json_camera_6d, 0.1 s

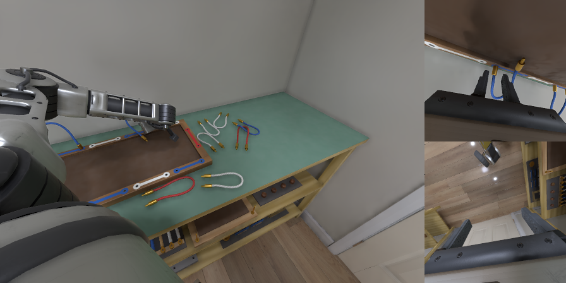R 387 212 133, 0 75 66, -34 -62 70, 110. L -266 -65 679, -56 9 82, -70 47 -53, 28. Base. Head 35 41. Camera 1301, 0 -75 -66
{"right": {"position": [0.387, 0.212, 0.133], "rotation": [-0.939, 0.227, -0.258, -0.344, -0.620, 0.705], "gripper": 0.110}, "left": {"position": [-0.266, -0.065, 0.679], "rotation": [0.438, 0.876, 0.203, -0.701, 0.474, -0.532], "gripper": 0.028}, "base": [0.000, 0.000, 0.000], "head": [0.619, 0.722]}

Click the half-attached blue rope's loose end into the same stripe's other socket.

{"right": {"position": [0.387, 0.212, 0.133], "rotation": [-0.939, 0.227, -0.258, -0.344, -0.620, 0.705], "gripper": 0.110}, "left": {"position": [-0.262, -0.067, 0.666], "rotation": [0.503, 0.855, 0.126, -0.695, 0.487, -0.530], "gripper": 0.028}, "base": [0.000, 0.000, 0.000], "head": [0.619, 0.722]}
